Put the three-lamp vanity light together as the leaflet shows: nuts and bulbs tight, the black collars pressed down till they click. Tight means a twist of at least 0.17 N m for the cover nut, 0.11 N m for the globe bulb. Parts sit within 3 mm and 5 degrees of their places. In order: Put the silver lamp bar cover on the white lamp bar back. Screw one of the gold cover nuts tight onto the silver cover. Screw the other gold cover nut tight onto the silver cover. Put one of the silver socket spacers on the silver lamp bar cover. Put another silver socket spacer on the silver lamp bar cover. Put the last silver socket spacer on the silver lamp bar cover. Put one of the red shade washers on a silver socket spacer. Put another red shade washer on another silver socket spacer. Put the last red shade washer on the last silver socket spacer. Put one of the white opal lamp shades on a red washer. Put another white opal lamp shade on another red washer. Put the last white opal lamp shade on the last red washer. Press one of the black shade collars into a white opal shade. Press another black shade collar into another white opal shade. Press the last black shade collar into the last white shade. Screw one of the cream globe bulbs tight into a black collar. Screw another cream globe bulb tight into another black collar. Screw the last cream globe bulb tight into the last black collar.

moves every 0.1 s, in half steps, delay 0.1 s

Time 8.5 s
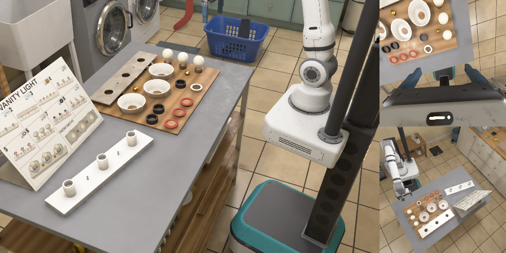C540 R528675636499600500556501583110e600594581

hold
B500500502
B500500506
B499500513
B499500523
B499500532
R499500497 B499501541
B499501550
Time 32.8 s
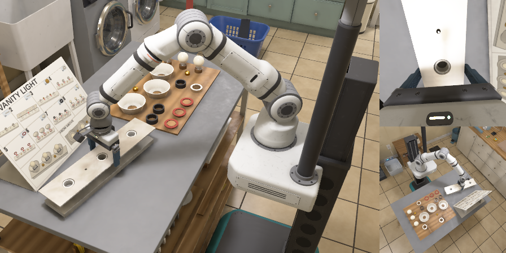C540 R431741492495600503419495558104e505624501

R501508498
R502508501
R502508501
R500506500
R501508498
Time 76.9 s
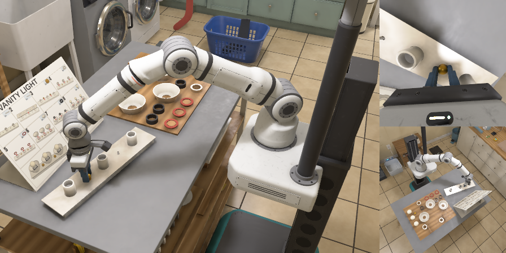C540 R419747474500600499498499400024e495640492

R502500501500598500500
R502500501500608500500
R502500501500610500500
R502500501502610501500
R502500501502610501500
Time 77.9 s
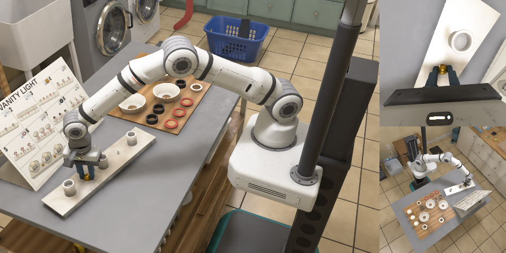C540 R419747474500600500404500528024e495640492

R500500500500568500500
R500500500500562500500
R500500500500560500500
R500500500500560500500
R500500500500548500500
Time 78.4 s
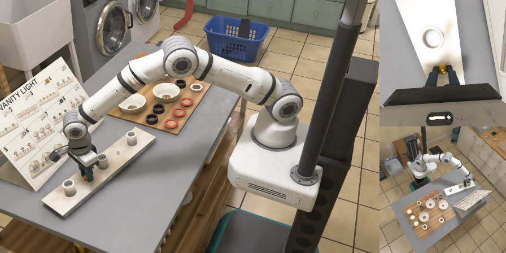C540 R419747474500600500435500576024e495640492

R500500500500526500500
R500500500500510500500
hold
hold
R500500500500502500511
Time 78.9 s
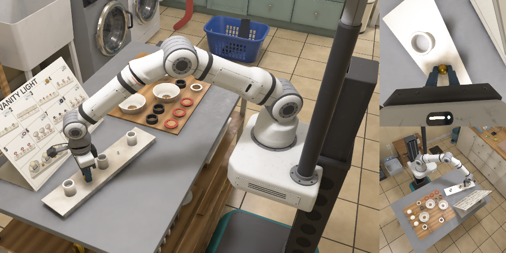C540 R419747474500600500448500586023e495640492

hold
hold
R500500500500500500500
hold
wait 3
R502482501
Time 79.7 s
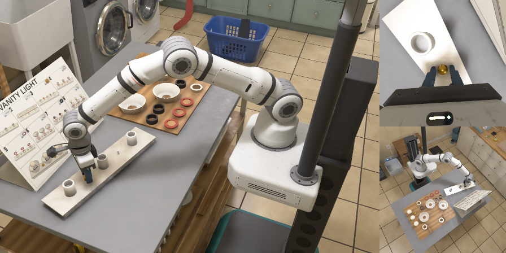C540 R419747474500600500449500586034e495640492

R502464501500500500508
R500440500
R500428500500498500500
R502432505500496500500
R508446517500494500500
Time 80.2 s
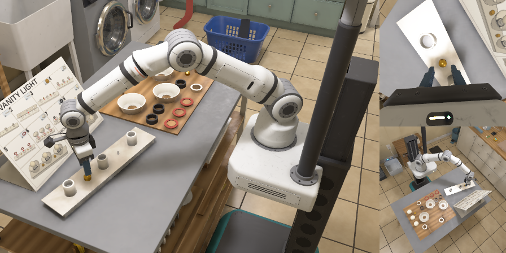C540 R419733474500600500447500585042e499633493

R521462541500492500500
R533474566500490500500
R543484588500488500500
R547492599500486500500
R549498602501488498500
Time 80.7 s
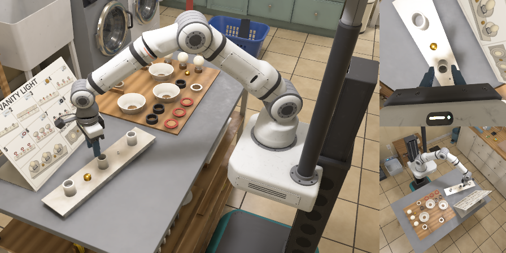C540 R428727494500600499439500579042e507622502

R551498603501488498500
R550498605500488500500
R550500605500488500500
R551500603501488498500
R551500603503488499500
